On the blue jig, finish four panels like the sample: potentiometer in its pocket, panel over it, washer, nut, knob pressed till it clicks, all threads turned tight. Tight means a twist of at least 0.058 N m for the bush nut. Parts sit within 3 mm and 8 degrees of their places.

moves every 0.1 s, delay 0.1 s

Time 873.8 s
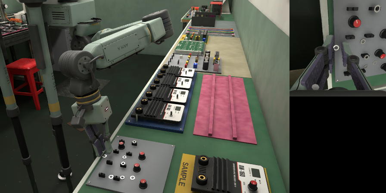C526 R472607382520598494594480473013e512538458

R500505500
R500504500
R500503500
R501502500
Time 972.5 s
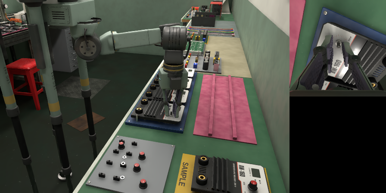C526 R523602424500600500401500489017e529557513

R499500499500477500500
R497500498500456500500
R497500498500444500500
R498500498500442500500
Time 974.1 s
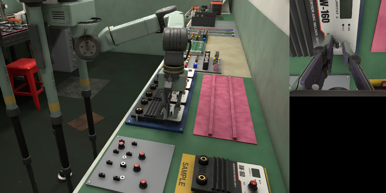C526 R523602421500600500599500490017e525538511

R504502501500441500500e499498502
R504502502500441499500e501505503
R503502502500442500500
R503502502500445500500e498495502
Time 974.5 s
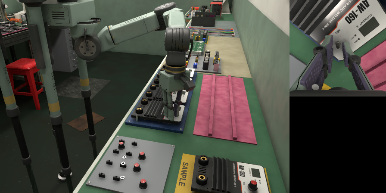C526 R524602422500600500574500567017e524537512

R502502502500465500500e500500502
R500502502500486500491
hold
hold
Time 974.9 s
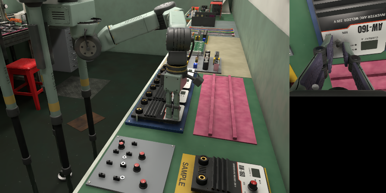C526 R525602422500600500540500592014e524536513

hold
hold
R499502500500501500497
R499502500500504500500
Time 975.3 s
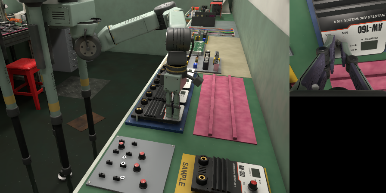C526 R525602422500600500540500592010e524536513

R499502499500524500500
R498502498501546500500
R498502498501559500500
R497502499500560500500
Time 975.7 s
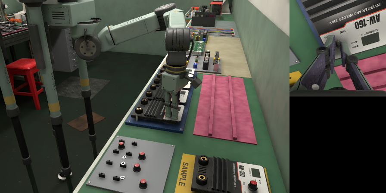C526 R524602421500600500574499567010e525540511

R498502500500553500500
R498502500500543501500
R499502501500530501500
R500502501500520500500
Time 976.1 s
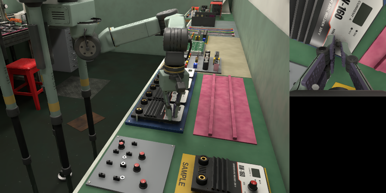C526 R523602421500600500600500505010e527544511

R500502501500516500500
R500502501501515500500
R500502501501514500500
R500502501500515500500
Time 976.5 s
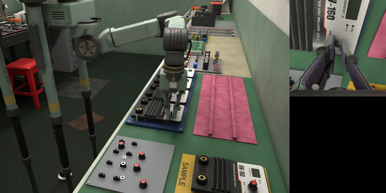C526 R523602421500600500599500483010e527545511

R500502501500524500500
R500502501500534500500
R500502502500539500500
R500502502500540500500
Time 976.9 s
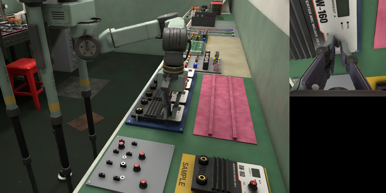C526 R522602421500600500586500449010e527548511

R500502502500541499500
R500502502500540499500
R501502502500540500500
R501502502501538500500
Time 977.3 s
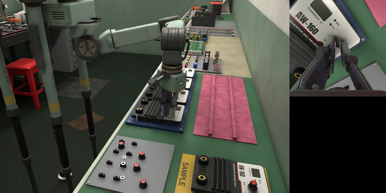C526 R521602422500600500545500411010e528551512

R501502501500530500500
R501502501500521500500
R502502500500516500500
R502502500500514499500
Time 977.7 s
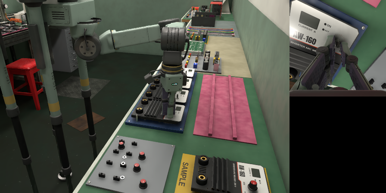C526 R521602423500600500510500400010e528552512

R502502500500514499500e501507500
R502502500500514500500
R502502500500514500500
R502502500500514500500
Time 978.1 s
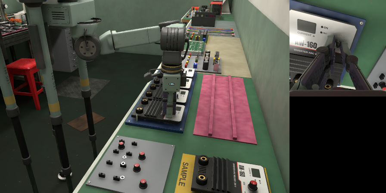C526 R521602423500600500491500400010e528554512

R502502500500514500500
R502502500500514500500
R502502500499514499500
R502502500499514499500
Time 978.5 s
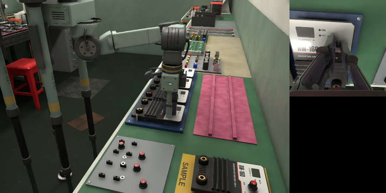C526 R521602423500600501473500404010e529555512

R502502499500514500500
R502502499500515500500
R502502500500515500500
R502502500500514499500
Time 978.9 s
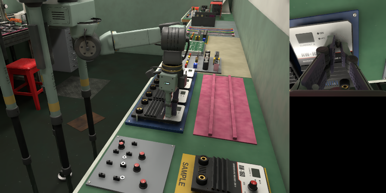C526 R521602424500600500455500411010e529556512

R502502500500514499500
R502502500500516500500
R502502500500524500500e499491503
R502502500499531500500
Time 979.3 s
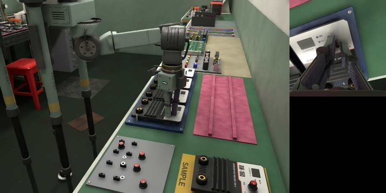C526 R522602424500600501437500422010e529555512

R502502500499523500500
R502502500500511500500
R501502499
hold
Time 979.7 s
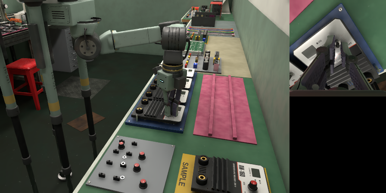C526 R522602424500600501419500441010e528554513

R500500500500500500500
hold
hold
hold
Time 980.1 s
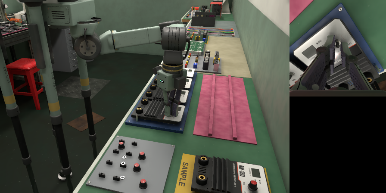C526 R522602424500600501420500440010e528554513

R500500500500501500508
hold
hold
R500501500500500500500
R500500500
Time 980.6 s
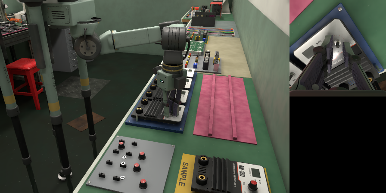C526 R522602424500600501419500441018e528554513

R501492500
R500482499500500499534
R495478493500492499500
R488481486500481500500
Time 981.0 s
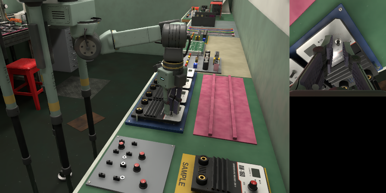C526 R522597424500600500420501440020e528550512

R479488476500467500500
R472494468500456499500
R468498464500449499500
R468500464500448500500
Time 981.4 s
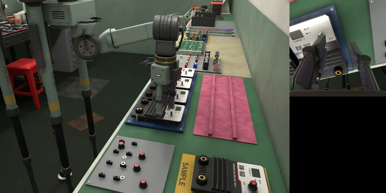C526 R512592413501600501460501409051e527543499

R467500464500447500500
R468500465500449500500
R468500465500448500500
R469500465500448500500
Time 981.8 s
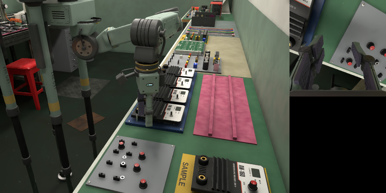C526 R499592398500600502533502406052e522536482

R468502464500448501500
R469505465499450501500e487504463
R475515473499459500500e492513470
R482525481500470500500
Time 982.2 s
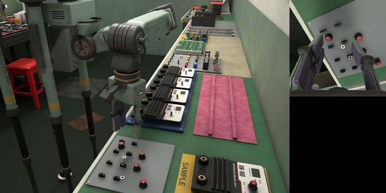C526 R486594384498600502587503452052e516537467

R490526489500483500500
R496520495499493500500
R499512499499498500500
hold
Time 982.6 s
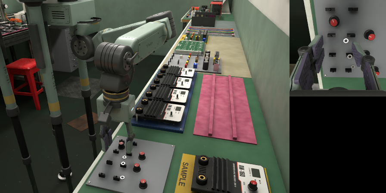C526 R482603379498600501596503472052e515540463

hold
hold
R500505500
R500510501
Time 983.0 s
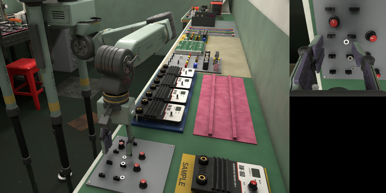C526 R482605379498600501596502472052e516540463

R500511501
R500508501
R500507500
R500508500
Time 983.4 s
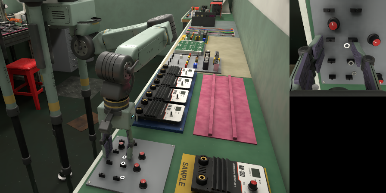C526 R482608380498600501596502472052e516542463

R499505500
R498505501
R494505502
R490504503
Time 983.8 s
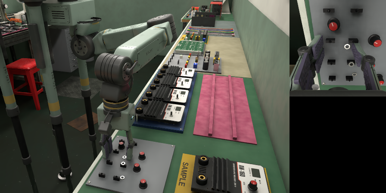C526 R482609380499600500596501472053e516542463

R485504504
R483504505
R482504506
R482504506
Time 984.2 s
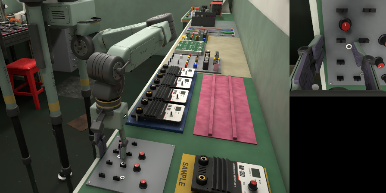C526 R475609382499600500596501472052e515541462

R483504505
R485504504
R487504504
R488504503
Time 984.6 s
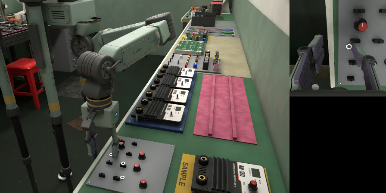C526 R470609383499600500596501472052e515540462

R491504503
R493504502
hold
hold
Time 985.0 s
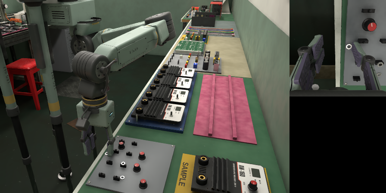C526 R468609384499600500596501472053e514540461

R499500500
R501496500500500501465
R503495498499500498500
R505497496498500494500
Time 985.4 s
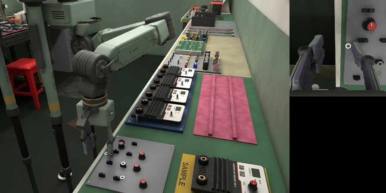C526 R469607383501600499596499472044e514539461

R506500495497500490500
R506500495497500489500e495497493
R505499496498500491500e497503493
R503500497499500494500e499506495
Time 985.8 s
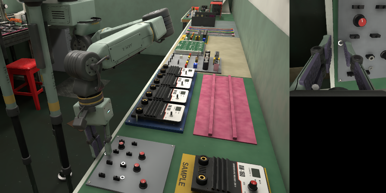C526 R471607382514599496595486472017e512537459

hold
hold
hold
R500501500499500499503
hold
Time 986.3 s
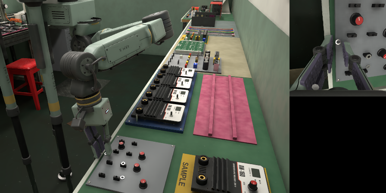C526 R471607381516599495595483473018e512538458

R501502500
R501504500
R500506500
R500506500
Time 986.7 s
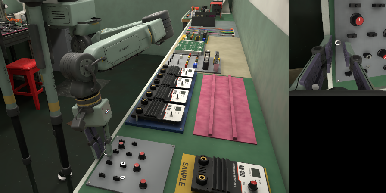C526 R471609381517598495595482473021e512539458

hold
R500502500500501500489
hold
hold
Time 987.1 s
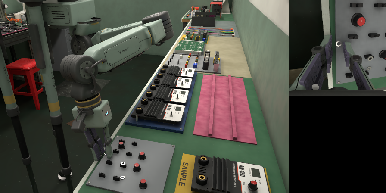C526 R471609381518598494594481472019e512539458

hold
hold
hold
hold
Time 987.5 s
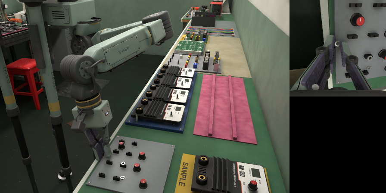C526 R471609381518598494594481472010e512539458

R500487501501499501500
R501471503501497501500
R507460508500490501500e501484512
R513463517500481501500e508496516
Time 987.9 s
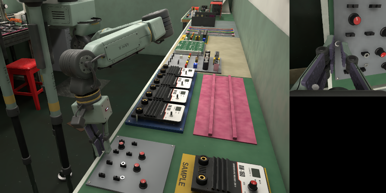C526 R472602382517598496595482475010e512534460

R523474528500469502500e513500524
R530488536500460503500
R533496541500454503500
R535499544500450503500
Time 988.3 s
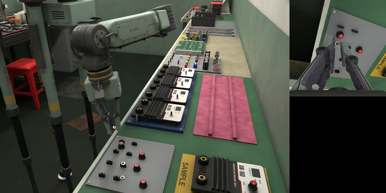C526 R482592394514599502597486522010e518533474

R535500544499450503500
R534500543499451502500e513503550
R534500543499451502500e512511550
R535501542498451501500e507507553
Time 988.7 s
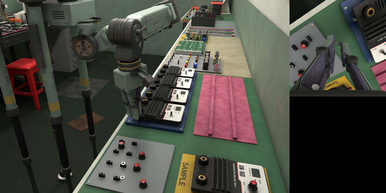C526 R498592415505600508551491586010e523533496

R535501542498451501500
R534500542498452501500
R534500542498452500500e495503553
R536500543498450499500e494511553
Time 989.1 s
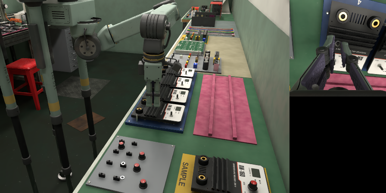C526 R511592430499600506492494599010e522533519

R536500543498450499500e489506551
R535501542498451498500e483497547
R531502539498456498500
R528505534499461498500
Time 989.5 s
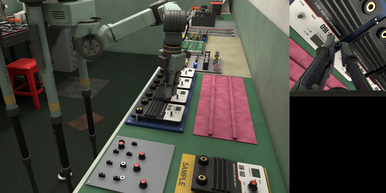C526 R526592448499600501428498570010e516534539

R520509523500473499500
R510511512500486499500
R503508503500496499500
hold
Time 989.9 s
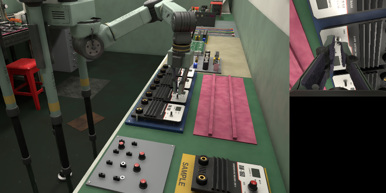C526 R533596457500600500409500542010e513534545

hold
hold
R499501500
R499503501
R500504501
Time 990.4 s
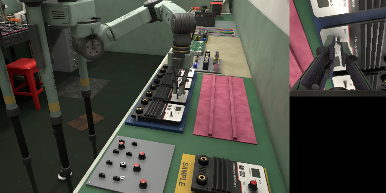C526 R533597456500600500409500542010e513534545

R500505500
R500505500
R500505500
R500505500
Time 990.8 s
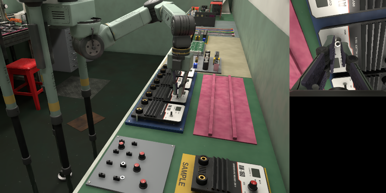C526 R533599457500600500409500542010e514535545

R500505500
R500505500
R500505500
R500504500
